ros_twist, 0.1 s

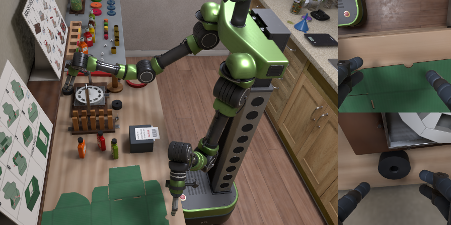R 817 -280 69, 43 -3 -90, 3 100 -2, 71, tips 0 -45 146, 12 43 147, -12 43 147. L 342 509 83, 0 0 -100, 17 99 0, 90, tips 0 54 145, 12 -53 147, -12 -53 147. Base. Camera 550 1103 1170, -17 -70 -69, -98 15 9

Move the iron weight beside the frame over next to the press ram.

right_twist: {linear: {x: 0.004, y: 0.003, z: -0.006}, angular: {x: -0.05, y: 0.01, z: -0.02}}
right_gripper: {position: 0.072}
right_thumb: {thumb_x: 0.000, thumb_y: 0.000, thumb_z: 0.000}
right_index: {index_x: 0.000, index_y: 0.000, index_z: 0.000}
right_middle: {middle_x: 0.000, middle_y: 0.000, middle_z: 0.000}
left_twist: {linear: {x: 0.000, y: 0.000, z: 0.000}, angular: {x: 0.00, y: 0.00, z: 0.00}}
left_gripper: {position: 0.090}
left_thumb: {thumb_x: 0.000, thumb_y: 0.000, thumb_z: 0.000}
left_index: {index_x: 0.000, index_y: 0.000, index_z: 0.000}
left_middle: {middle_x: 0.000, middle_y: 0.000, middle_z: 0.000}
cmd_vel: {linear: {x: 0.000, y: 0.000}, angular: {z: 0.00}}
